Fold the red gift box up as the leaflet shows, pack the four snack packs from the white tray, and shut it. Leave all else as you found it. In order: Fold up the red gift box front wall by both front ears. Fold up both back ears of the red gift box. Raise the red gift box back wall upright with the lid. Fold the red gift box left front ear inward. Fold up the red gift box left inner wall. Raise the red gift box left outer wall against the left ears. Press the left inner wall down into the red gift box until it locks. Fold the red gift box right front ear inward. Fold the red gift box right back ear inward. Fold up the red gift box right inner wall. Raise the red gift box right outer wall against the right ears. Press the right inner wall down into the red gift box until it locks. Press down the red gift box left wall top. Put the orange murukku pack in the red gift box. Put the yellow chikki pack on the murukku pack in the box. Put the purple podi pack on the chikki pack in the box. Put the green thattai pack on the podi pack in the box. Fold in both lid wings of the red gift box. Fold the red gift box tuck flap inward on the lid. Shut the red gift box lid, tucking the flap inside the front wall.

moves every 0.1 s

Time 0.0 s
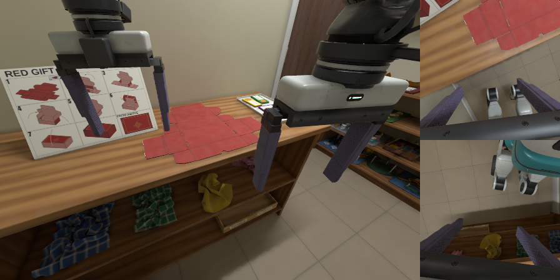C535 R539558295500600500401500485128e611503276 L460547319500600500599500515128e413491262

hold
R500497500 L500498500
R500491500e500491500 L500491500e500491500
R500484500e500482500 L500483500e500482500
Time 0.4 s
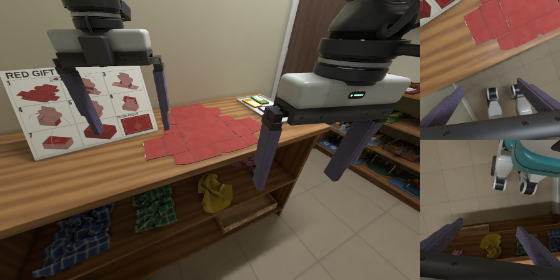C535 R539557295500600500401500485128e611505276 L460546319500600500599500515128e413493262

R500478500e500478500 L500477500e500478500
R500473500e499478500 L500474500e501478500
R500475500e499478500 L500476500e501478500
R500479500e500479500 L500479500e500479500
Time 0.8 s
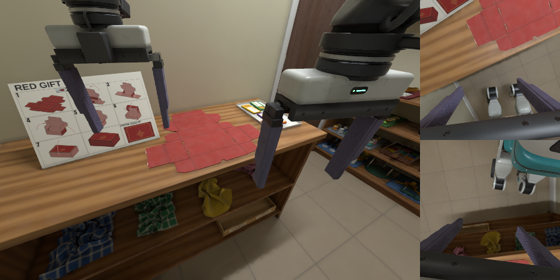C535 R539556295500600500401500485128e611504276 L460545319500600500599500515128e414492262

R500480500e500479500 L500480500e500479500
R500480500e500479500 L500480500e500479500
R500484500e501481500 L500484500e499480500
R500492500e501487501 L500492500e498487500
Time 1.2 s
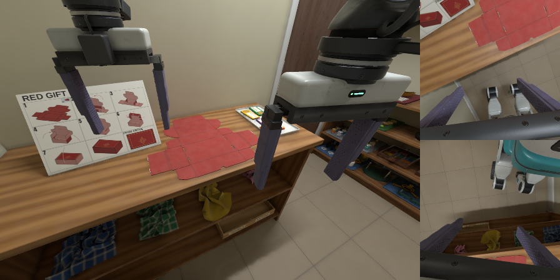C535 R539557295500600500401500485128e611504276 L460546320500600500599500515128e414492262

L500498500
hold
hold
hold
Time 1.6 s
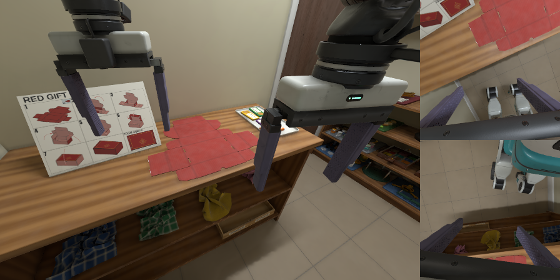C535 R539558295500600500401500485128e611504276 L460547319500600500599500515128e413491262

hold
B500500496
B500500488
B500500477
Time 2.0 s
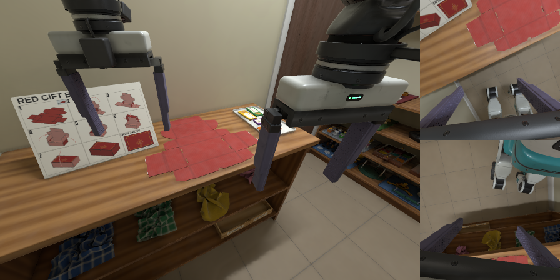C535 R539558295500600500401500485128e610503277 L460547319500600500599500515128e413491261

R501500500 L501500500 B500500465
B500500455
R501500499 B500500446
L501500500 B500500439
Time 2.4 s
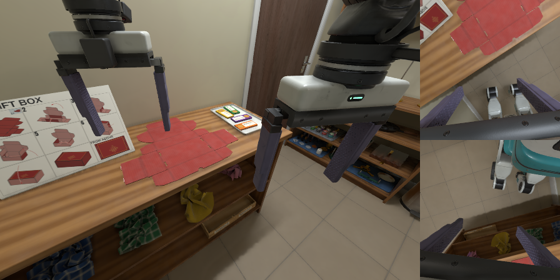C535 R540558295500600500401500485128e609504278 L460547319500600500599500515128e412491260

B500500433
B500500428
B500500425
B500500423
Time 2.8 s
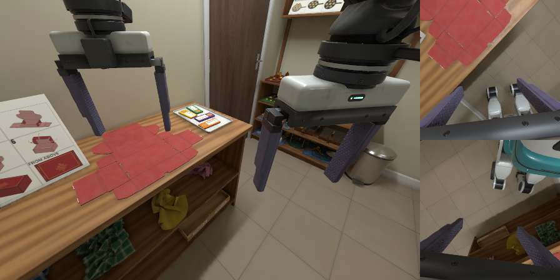C535 R540558295500600500401500485128e609504279 L460547319500600500599500515128e412491259

B500500423
B500500426
B500500430
R500500500 B500500434
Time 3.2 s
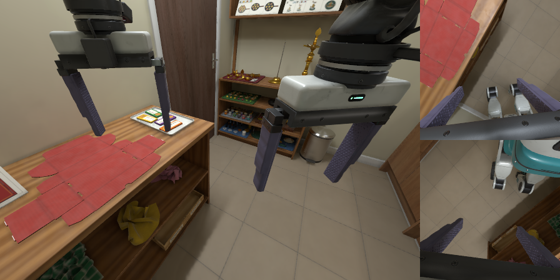C535 R540558295500600500401500485128e609504278 L460547319500600500599500515128e412491260

B500500440
B500500449
B500500458
B500500468
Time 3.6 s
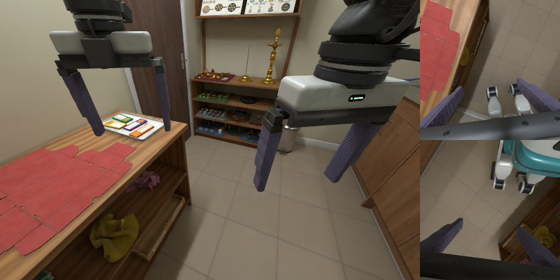C535 R540558295500600500401500485128e610504277 L460547319500600500599500515128e413491261

L499500500 B500500479
R499500500 B500500490
B503500497
L499500500 B511500500
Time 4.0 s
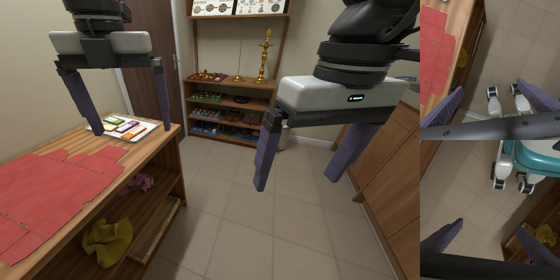C535 R539558295500600500401500485128e611504276 L460547320500600500599500515128e413491262

B522500500
B533500499
B542500499
B549500499
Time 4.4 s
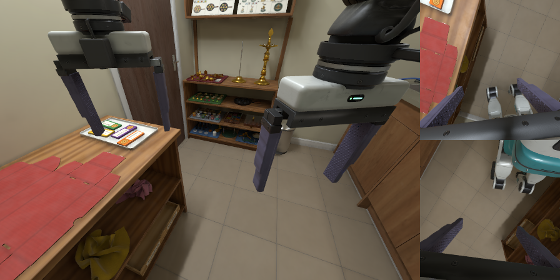C535 R539558295500600500401500485128e611504273 L460547320500600500599500515128e414491259

B556500498
R500500501 B561500498
B564500498
B566500498
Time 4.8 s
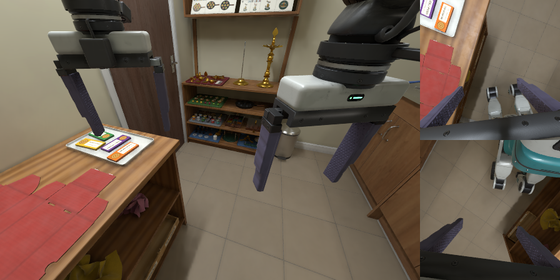C535 R539558295500600500401500485128e611504272 L460547319500600500599500515128e414491258

B566500498
B564500498
B561500498
B557500499
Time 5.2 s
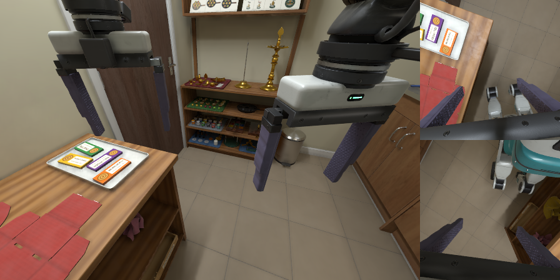C535 R539558295500600500401500485128e611504273 L460547319500600500599500515128e414491258

B550500499
B542499499
B534499499
B525500499
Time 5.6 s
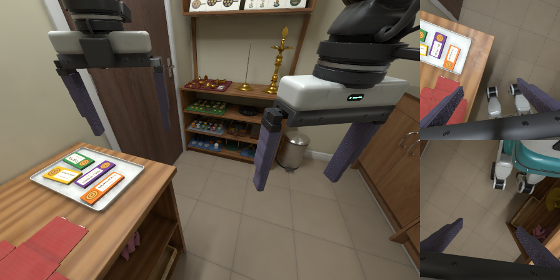C535 R539558295500600500401500485128e611503274 L460547319500600500599500515128e413491260

B514501499
B505500501
B500500506
B499500514
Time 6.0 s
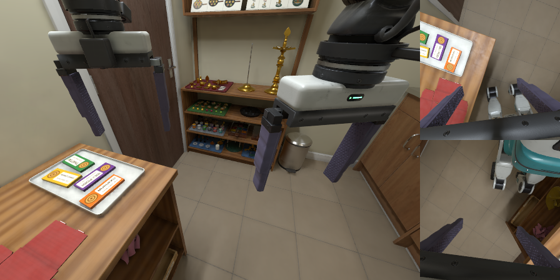C535 R539558295500600500401500485128e611504276 L460547319500600500599500515128e413491263

B500500522
R498500501 L499500500 B501500531
L499500500 B501500539
B500500547
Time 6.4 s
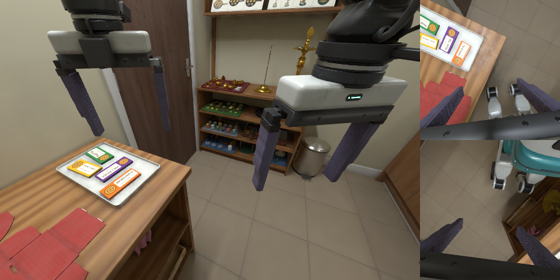C535 R539558295500600500401500485128e612503274 L460547319500600500599500515128e414491263

B500500553
B500500559
B500500565
L499500499 B500500570
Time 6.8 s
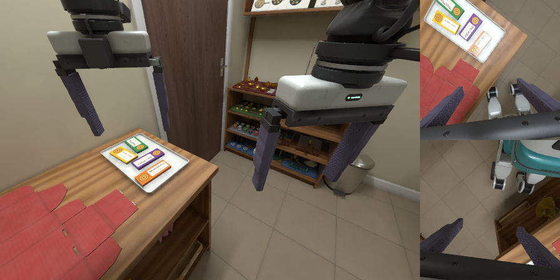C535 R539558295500600500401500485128e612503273 L460547319500600500599500515128e414491264

B500500574
B500500577
B500500579
R499500500 B500500581
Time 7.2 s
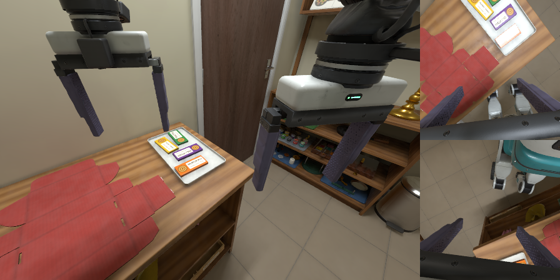C535 R539558295500600500401500485128e613503273 L460547319500600500599500515128e414491264

B500500581
B500500580
B500500578
B500500576
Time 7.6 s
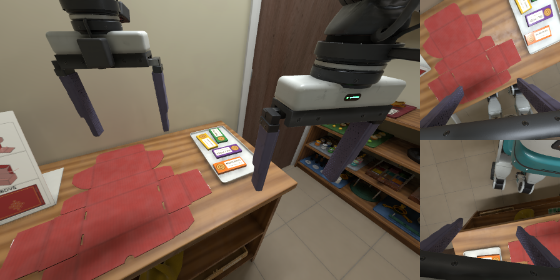C535 R539558295500600500401500485128e612503273 L460547319500600500599500515128e414491264

B500500573
B500500569
R501500500 B500500563
B500500557
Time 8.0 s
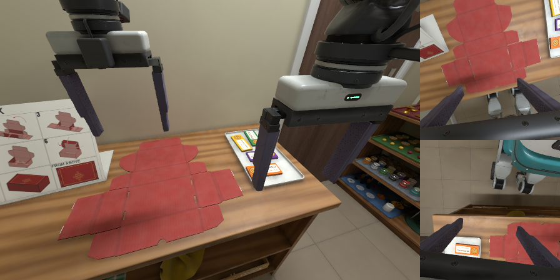C535 R539558295500600500401500485128e612503274 L460547319500600500599500515128e414491263

B500500551
L501500500 B500500544
B500500536
B500500528
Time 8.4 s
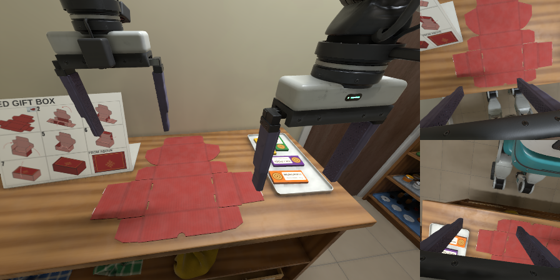C535 R539558295500600500401500485128e611503275 L460547319500600500599500515128e413491263

L501500501 B500500520
R501500500 B500500511
hold
R501500499
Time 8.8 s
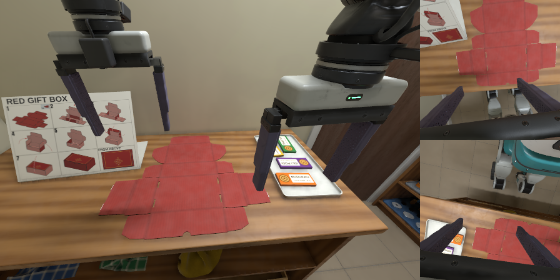C535 R539558295500600500401500485128e611504276 L460547319500600500599500515128e413492262

hold
hold
hold
R491521506500501501460 L496521493500501499460
R482542512500502502460 L492542485500501499460
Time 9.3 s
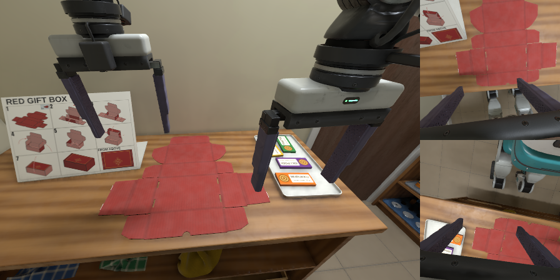C535 R538561296499600500401499486128e610505278 L459550318500600500599500514128e410493262

R479549514499501502460e488511519 L489550483500501498460e472513493
R479548514500501502464 L491548483e475513493
R480548513501502502500 L492547482500501498473e477515495
R480548514500502502500 L491548483500502498500e479516495
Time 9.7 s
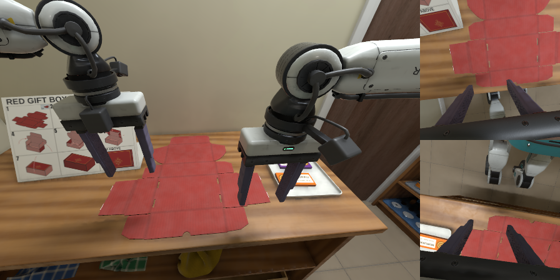C535 R529583302497600499401497488079e604510286 L455572310503600501599497513080e399499259

R479548514500502503500 L491548483500502498500
R480545513 L491548482
R488528508 L491548482500501499500
R496509503 L492544484500502498500e486516498
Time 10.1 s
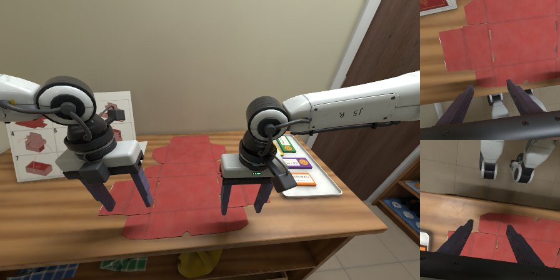C535 R521600306495600499401495490079e597517294 L452594303505600501599495510080e391507257

R500500501 L495526490
L498508496
hold
L500500500
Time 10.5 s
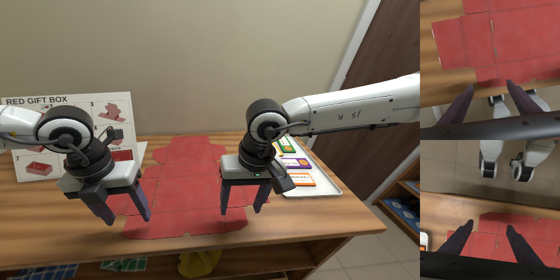C535 R521601307494600499401494490079e597517294 L450601300506600501599494509080e389510257

R500501500 L500501501
R499509501 L499510501
R499519501500501501500 L498519501
R498523502 L498523502
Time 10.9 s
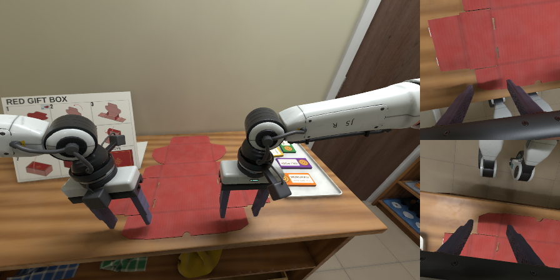C535 R521606307494600499401494491079e596519295 L450606300506600500599494509080e389512258

R498522501 L499521502
R498518500 L499518501
R499513500e495504503 L500514501
R498509500e496500502 L502509500e499510504
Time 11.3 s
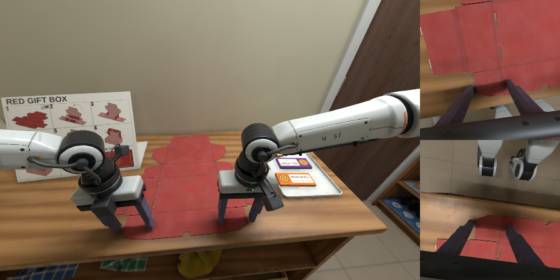C535 R520613307494600500401494491079e595522297 L450614301506600500599494509080e389515261

R497506500 L503506500e498510503
R495503500 L504503500e501505503
R494501500 L506501501
R494498500 L506498501
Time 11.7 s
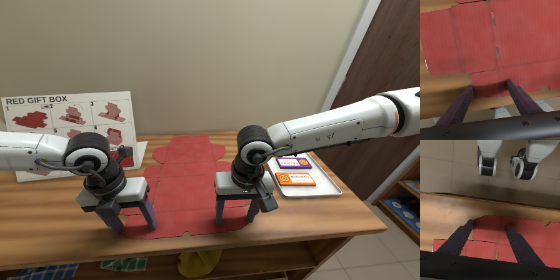C535 R518614307495600500401495491080e592522298 L451614301505600500599495509081e390517262

R496493500500500502500 L504493501500500498500
R496487500500500505500 L504487501501500495500
R495483499499499508500 L505483500501500493500
R492481499499500508500 L508481500501500492500
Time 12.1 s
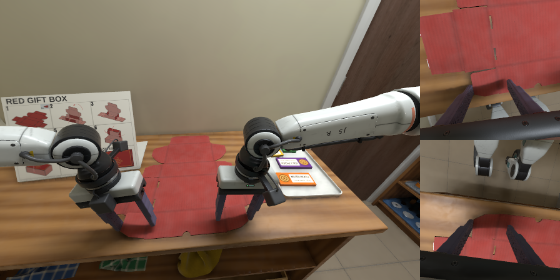C535 R518609307488599499401488491080e596521296 L452609301511599501599489510081e387517259

R492482499500500508500 L508483501501500492500
R499492500500500507500 L501492500500500493500
R507504501499500505500 L493503499500500495500
R510515501499500503500 L490514499500500497500
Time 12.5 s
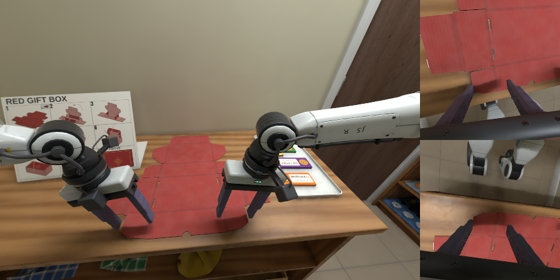C535 R518606307481598498402481491079e602523293 L451606301518598502598481510080e383519255

R507519500500500503484 L493520499500500497484
R501512500500500503500 L500513500501500497500
R495501500500500505472 L505501501501500495472
R495491499499500510500e516504489 L505491500501500490500
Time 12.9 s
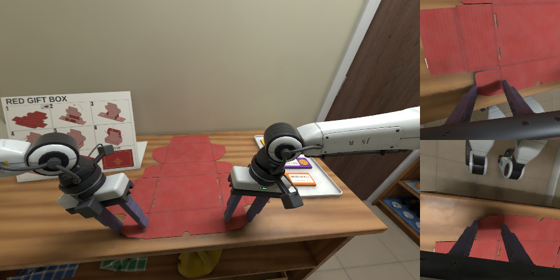C535 R521612308478598498403478492055e606527292 L449612301522598502597478510060e380523252

R490483499499499518483e527508480 L511483501502500482478e483512477
R490482499500500521500 L511482501504500479500e481515471
R488484499502501522484 L512485501506499479484
R495490500502502518500 L505490501505498483500
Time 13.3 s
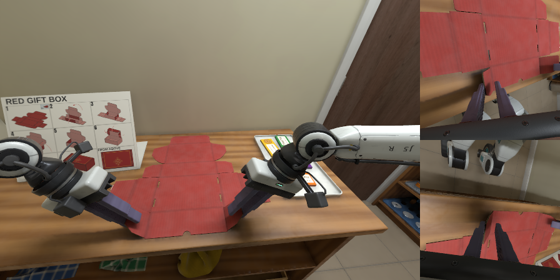C535 R518604307451587499413451492024e619531282 L451604301548587508587451508024e372529240

R497494499502502514500 L503494500504498487500
R498497499502502512500 L503497500504498489500
R497498499502502511490 L503498500504497489490
R496504499503503509500 L504504499505497491500
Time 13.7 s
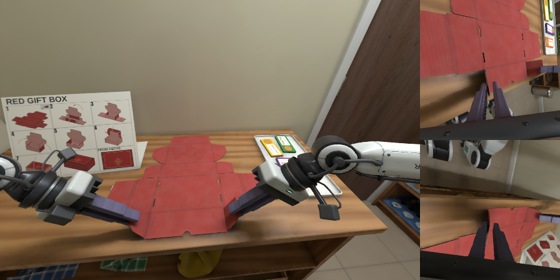C535 R517603307436577504423437493014e626537274 L453603301562577516577437508014e368535232

R495510499504504507500 L505510500505497493500
R495513500504504505500 L504513501504496496500
R497513501503503502485 L502514501503497499486
R501511498 L500511497502498500500
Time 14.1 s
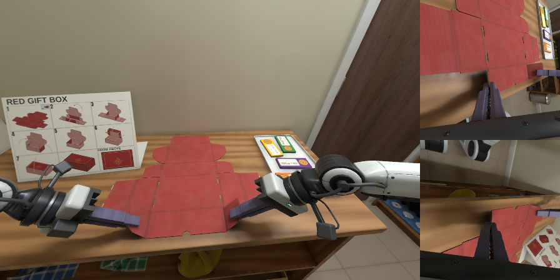C535 R517608307434574511425434493002e628540271 L452608301563574523575434507002e367539228

R497505494501500502500 L504506494
R497506494 L505506494
L505506496499500499500
hold
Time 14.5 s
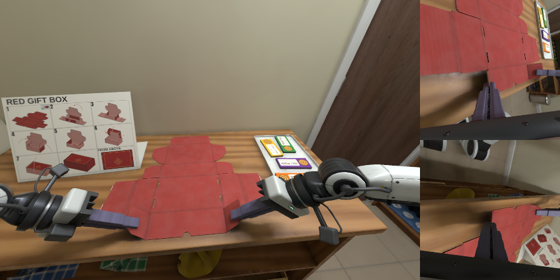C535 R517609307433573512426433492002e629541269 L452608301564573524574433506002e367540225

hold
R498502498486500498500 L506502497486499499500
R499497499474500497500e486500522 L506497497473499497500e511488539
R499494501469500498500 L506494499468499496500
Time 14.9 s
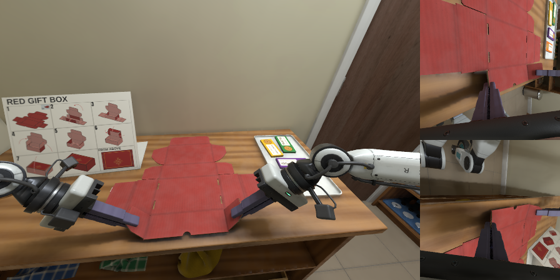C535 R518607307434575494425435508002e627541273 L452606301566575507572435522002e368537232

R500495501468501499500 L507494499468498495500
R500495501468501500500 L507495499468497493500
R500496501468503502500 L507495500469495490500
R500497502469505504500 L506497500470493489500
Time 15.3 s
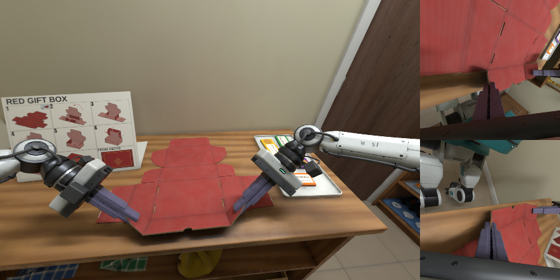C535 R520604308432563462427443538002e619544283 L453604301575563480563443553002e374537247

R500498502471508505500 L506497500472491489500e510511518
R500498502473511506500 L506498500474487488500e505515510
R500499501474514506500e500512499 L506499500475484487500e500517500
R499499501475516505500 L506499500476482488500e496516493
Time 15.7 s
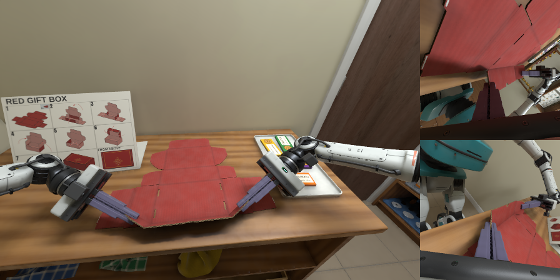C535 R522603310420538453440459568002e617550285 L453603301589539476541458581002e376544252

R499499501476517504500 L506498500477481489500e493513487
R498499501477520504500 L506498501478478490500e490510481
R497500501479522503500 L506499501479476492500
R497500500480523501500 L507499500480476494500
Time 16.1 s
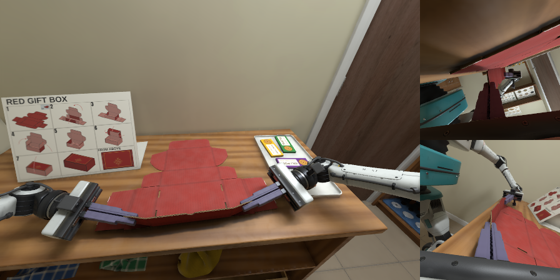C535 R524603311407519470466482592002e622554278 L453603301598520497507482598002e372549243

R496499499480523499500 L508500500480476495500
R495499499479522497500 L508499501479477497500
R494499500478520495500 L508499502478479498500
R494499501478519494500 L509499503477480500500
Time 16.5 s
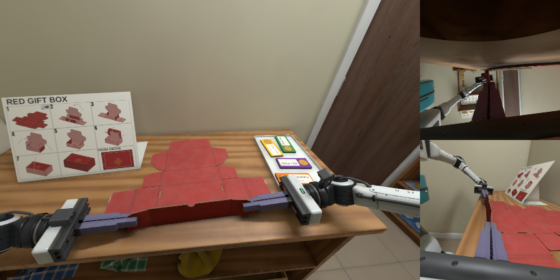C535 R524603312402519497499514599002e631553266 L454603302595519525472514595002e367549228

R493499501478518493500 L509499503476481501500
R493499502477516491500 L509499503475483502500
R493499503476514490500 L509499505474486502500
R493500504476512490500 L508500506474488503500
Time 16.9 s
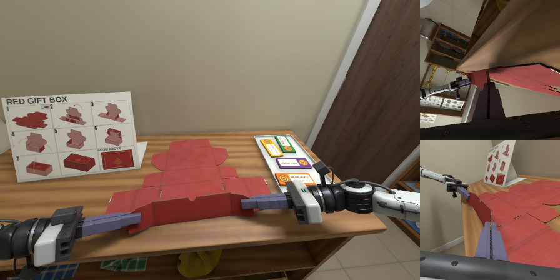C535 R524604314407535514529544585002e635548258 L455604304585535540447544573002e366545219

R493501504477510490500 L508500507475490504500
R493502505475507490500e492483520 L508502507474493503500e501489513
R493504506472505491500e487482529 L506504508471495501500e506483530
R493506506471504490500e483484534 L506506508469496501500e509480539
